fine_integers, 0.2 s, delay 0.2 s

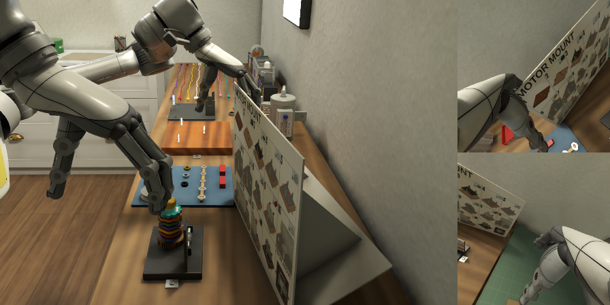R 589 -342 303, 0 0 -100, 100 0 0, 104, tips 9 -10 133, 25 112 135, 7 113 135, -11 113 131. L 657 153 245, 0 0 -100, -100 0 0, 104, tips 9 10 133, 25 -113 135, 6 -113 135, -11 -113 131. Base. Camera 774 -746 536, -11 91 -40, 99 13 2
58877,-34174,30288,-22190,-22201,13,10370,876,-995,13308,2491,11223,13493,654,11267,13535,-1140,11306,13135,65687,15317,24527,22213,-22201,-47,10370,875,1005,13303,2466,-11305,13463,650,-11258,13531,-1132,-11322,13129,0,0,0

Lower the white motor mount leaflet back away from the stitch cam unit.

58879,-34171,30287,-22196,-22205,10,10370,877,-993,13308,2491,11222,13493,654,11266,13535,-1140,11305,13136,68753,16387,24490,22215,-22210,-40,10370,876,996,13307,2466,-11205,13463,650,-11258,13531,-1132,-11322,13129,-27,6,1
